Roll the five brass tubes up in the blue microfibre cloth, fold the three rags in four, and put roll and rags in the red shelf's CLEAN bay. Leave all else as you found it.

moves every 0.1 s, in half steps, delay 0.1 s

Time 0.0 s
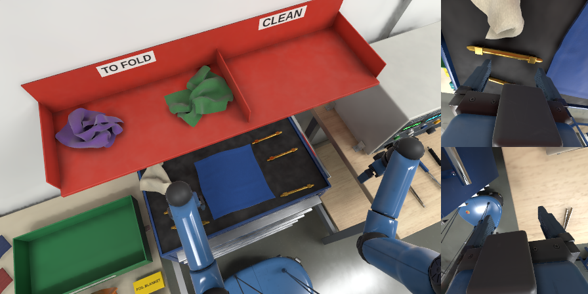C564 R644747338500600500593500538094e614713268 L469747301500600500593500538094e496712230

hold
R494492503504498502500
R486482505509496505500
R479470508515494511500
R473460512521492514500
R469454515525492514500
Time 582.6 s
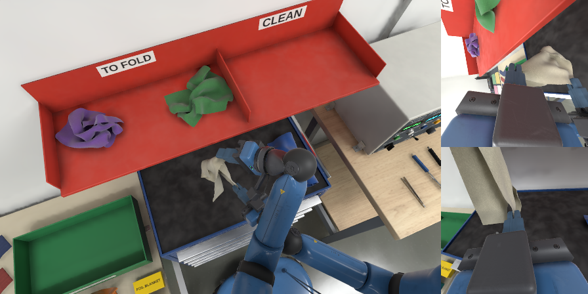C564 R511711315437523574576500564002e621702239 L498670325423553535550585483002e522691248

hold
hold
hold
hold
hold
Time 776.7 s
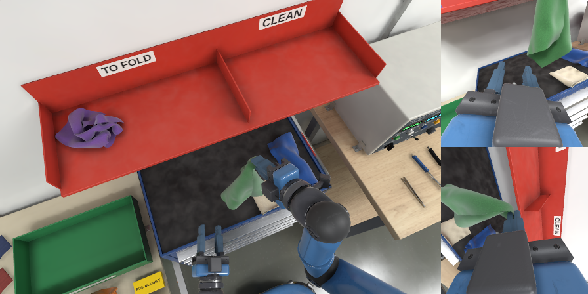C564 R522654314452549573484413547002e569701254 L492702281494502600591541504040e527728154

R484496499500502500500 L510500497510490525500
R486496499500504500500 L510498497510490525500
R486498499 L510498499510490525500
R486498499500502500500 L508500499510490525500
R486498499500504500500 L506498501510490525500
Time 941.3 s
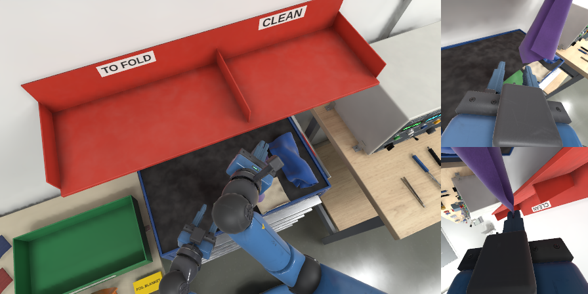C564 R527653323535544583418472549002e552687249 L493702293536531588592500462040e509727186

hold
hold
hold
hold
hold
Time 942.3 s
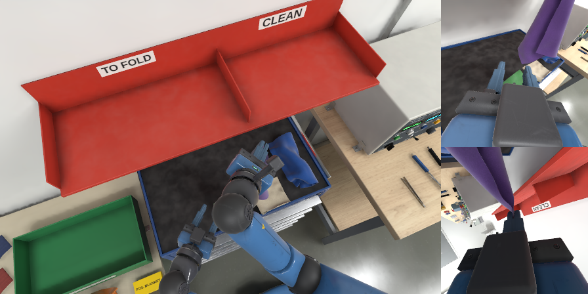C564 R527653323535544583418472549002e552687249 L493702293536531588592500462040e509727186

hold
hold
hold
hold
hold
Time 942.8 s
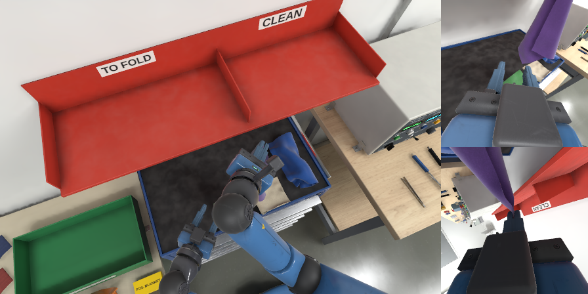C564 R527653323535544583418472549002e552687249 L493702293536531588592500462040e509727186

hold
hold
hold
hold
hold
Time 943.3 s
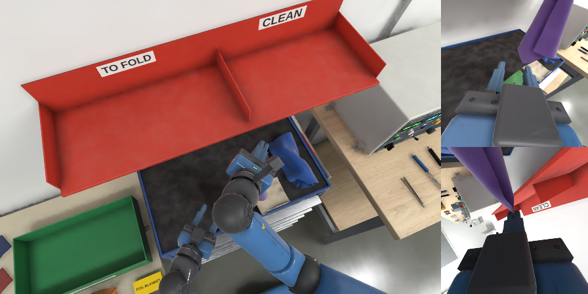C564 R527653323535544583418472549002e552687249 L493702293536531588592500462040e509727186

hold
hold
hold
hold
hold
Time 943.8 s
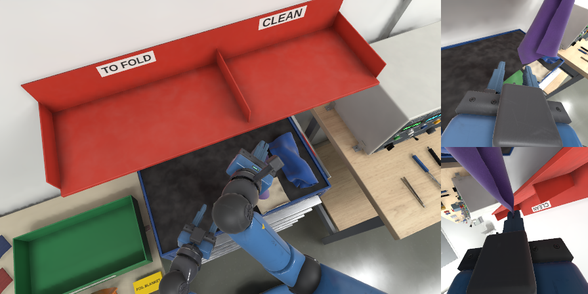C564 R527653323535544583418472549002e552687249 L493702293536531588592500462040e509727186

hold
hold
hold
hold
hold
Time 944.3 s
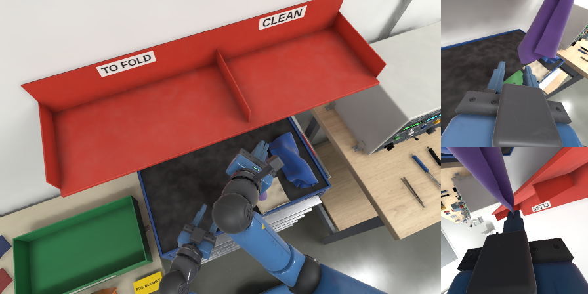C564 R527653323535544583418472549002e552687249 L493702293536531588592500462040e509727186

hold
hold
hold
hold
hold
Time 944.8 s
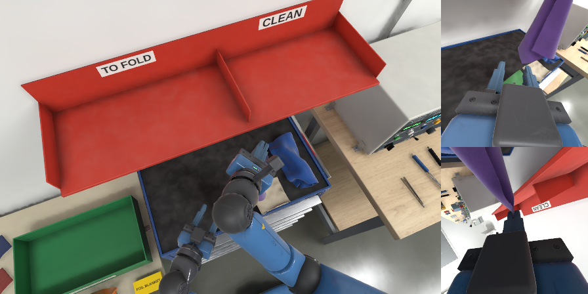C564 R527653323535544583418472549002e552687249 L493702293536531588592500462040e509727186

hold
hold
hold
hold
hold
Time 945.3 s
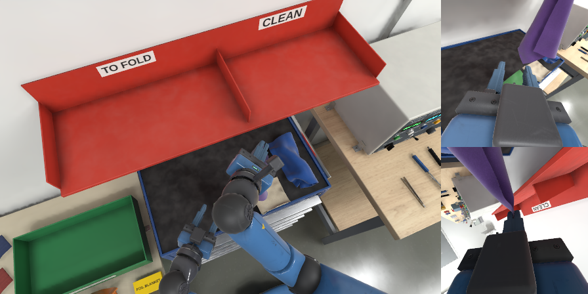C564 R527653323535544583418472549002e552687249 L493702293536531588592500462040e509727186

hold
hold
hold
hold
hold
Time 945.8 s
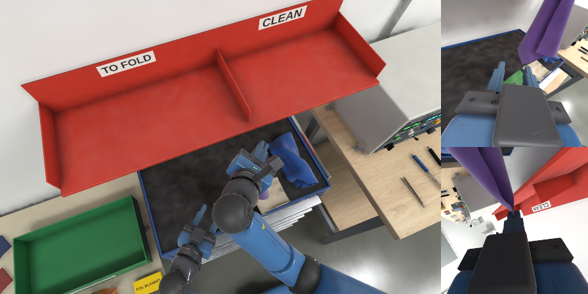C564 R527653323535544583418472549002e552687249 L493702293536531588592500462040e509727186

hold
hold
hold
hold
hold
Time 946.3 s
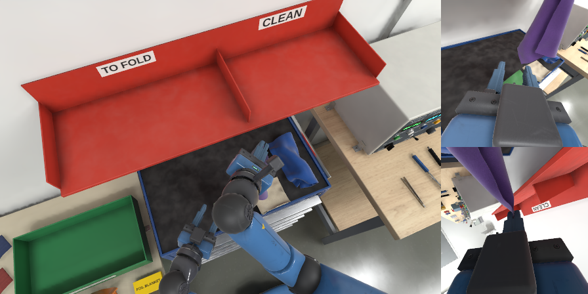C564 R527653323535544583418472549002e552687249 L493702293536531588592500462040e509727186

hold
hold
hold
hold
hold
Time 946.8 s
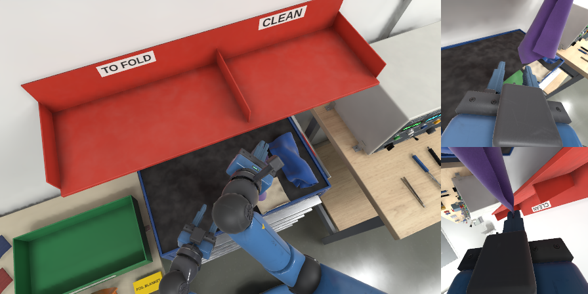C564 R527653323535544583418472549002e552687249 L493702293536531588592500462040e509727186

hold
hold
R498498498500494500500 L500500498500502500500
R496498498500488500500 L499500494
R492500499500482500500 L501500492502502500500
R492500499502476502500 L501500490502504500500
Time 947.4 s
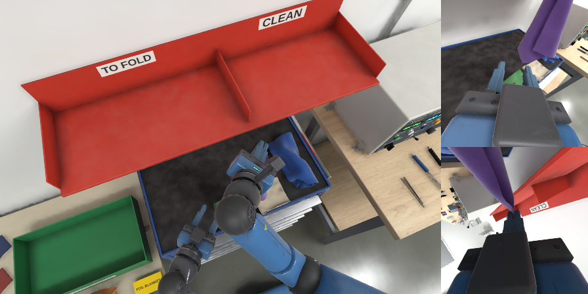C564 R526653323531544584415472545002e553688248 L493702293537531588592500461040e509727186

R490500499502474502500 L501500490502504498500
R490500499500474502500 L501500490
R490500499500474502500 L501500492502502500500
R490500499500474502500 L501500492504504500500
R490500499500474502500 L501500492
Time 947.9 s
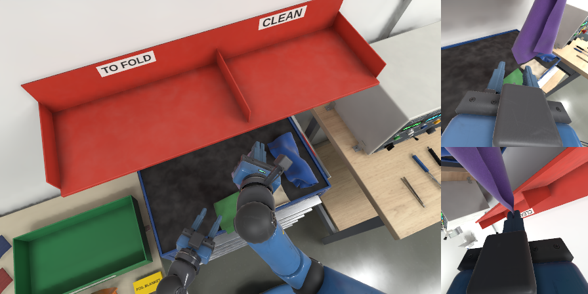C564 R523653323509544590408470524002e557693248 L493702290540529587591500459040e510728184

R490500499500476502500 L501500494502502498500
R490498499500476502500 L504500496502502498500
R490500499500474502500 L504500496502502500500
R490500499500474502500 L504500496502502500500
R492500499500474502500 L506500495502504498500
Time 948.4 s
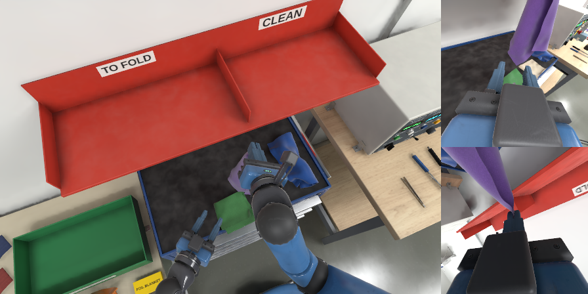C564 R520653323487544589405469501002e561697249 L494702288542526587590500456040e510728183

R490500499500474502500 L506500495504504498500
R490500499500474502500 L506500497
R490500499500474502500 L506502499502502500500
R490500499500474502500 L508500499502502500500
R490500499500474502500 L508500499502502498500
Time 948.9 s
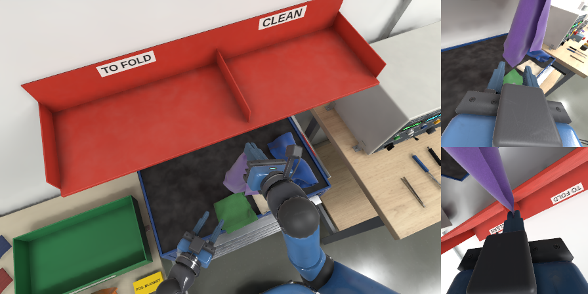C564 R517653322464543583408467478002e566700252 L495702288545524586589500454040e511728182

R490500499498476502500 L508500499502504498500
R490500499498474502500 L508500499502504500500
R490498499500474502500 L508500501504502500500
R490498499500474502500 L508500503504502498500
R490498497498474502500 L508500503
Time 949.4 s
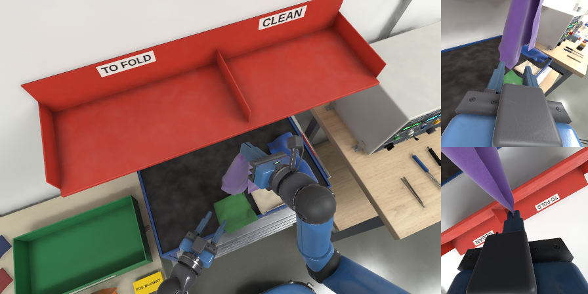C564 R514653322445543572417466456002e571701257 L497703288547521586588500452040e512728181

R490500499498474502500 L508500503502502500500
R490500499498474502500 L510500503502504500500
R490500499498474502500 L510500505502504498500
R490500499500476502500 L510500505
R494500499500480500500 L509500505502502500500
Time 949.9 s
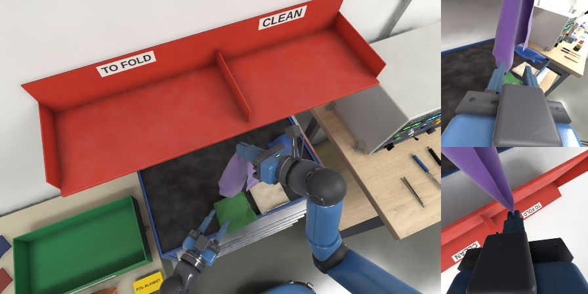C564 R511653322428543555431464438002e576700262 L500703289550519585586500449040e512728181

R496500498500484500500 L506500503
hold
hold
hold
hold
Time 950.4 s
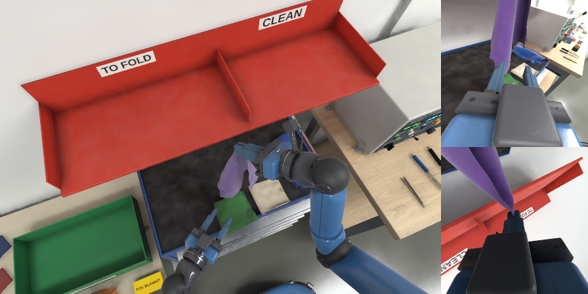C564 R510653322422542547438464430002e578699265 L501703290551518584586500449040e512728181

R500498500
hold
hold
hold
hold
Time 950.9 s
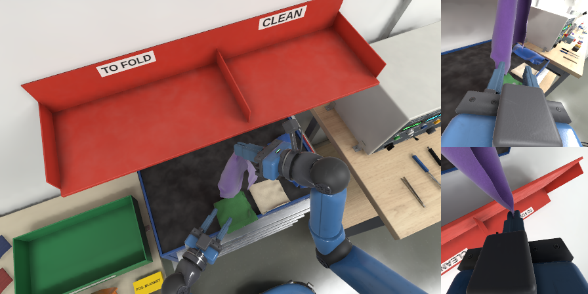C564 R510653322422542547438464430002e578699265 L501703290550518584586500449040e512728181

hold
hold
hold
hold
hold
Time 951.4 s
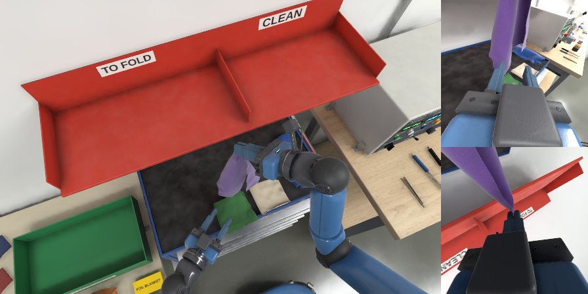C564 R510653322422542547438464430002e578699265 L501703290550518584586500449040e512728181

hold
hold
hold
hold
hold
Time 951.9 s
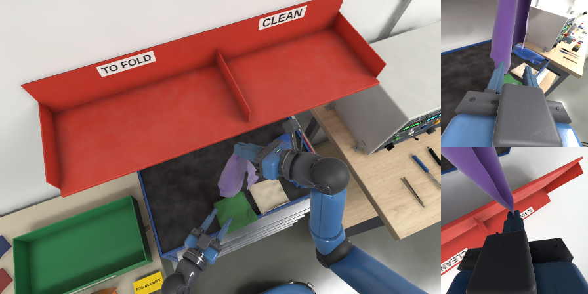C564 R510653322422542547438464430002e578699265 L501703290550518584586500449040e512728181

hold
hold
hold
hold
hold
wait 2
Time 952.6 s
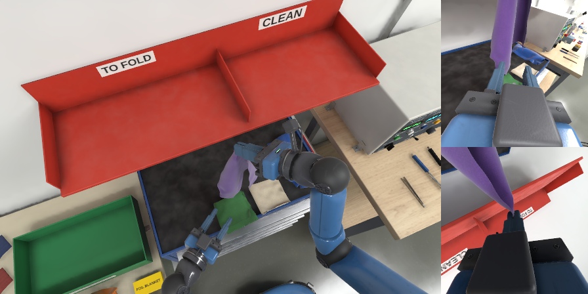C564 R510653322422542547438464430002e578699265 L501703290550518584586500449040e512728181

hold
hold
hold
hold
hold
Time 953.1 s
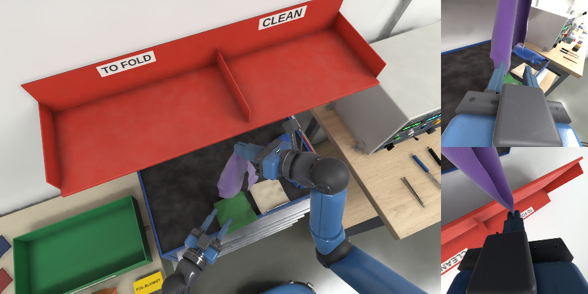C564 R510653322422542547438464430002e578699265 L501703290550518584586500449040e512728181

hold
hold
hold
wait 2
L509498507500504498493
L518498517502506498500
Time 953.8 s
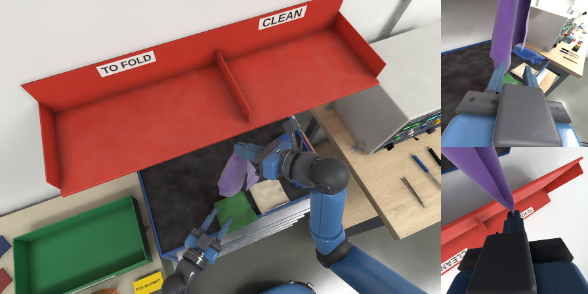C564 R510653322422542547438464430002e578699265 L501703290550518584586500449040e512728181

L524500526502510500500
L531500533502512500495
L533500535502512498500
L533500533502512498500
L531502533500514498500
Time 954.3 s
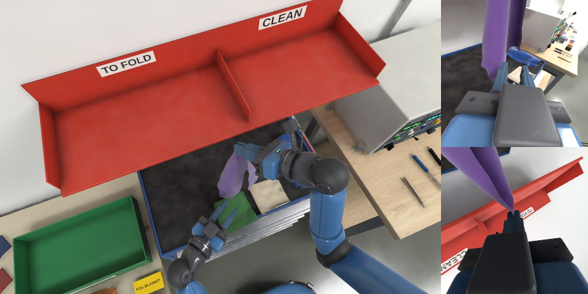C564 R510653322422542547438464430002e578699265 L508703297559516580581500441028e510727188

L531504531500512500500
L526504526500510500500
L518504518500508500500
L509502509
hold
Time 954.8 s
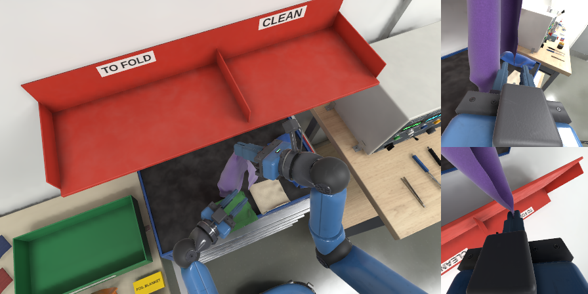C564 R510653322422542547438464430002e578699265 L516704305567515573574500432028e508725195

hold
hold
hold
hold
hold
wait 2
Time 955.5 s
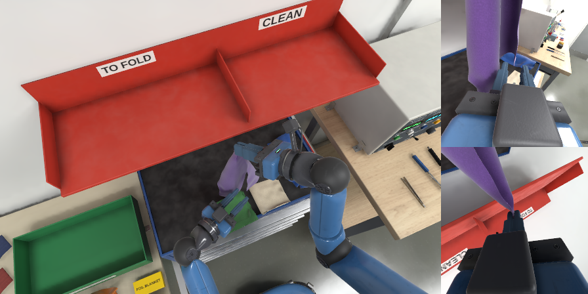C564 R510653322422542547438464430002e578699265 L516704306567515573574500432028e508725196

hold
hold
hold
hold
hold
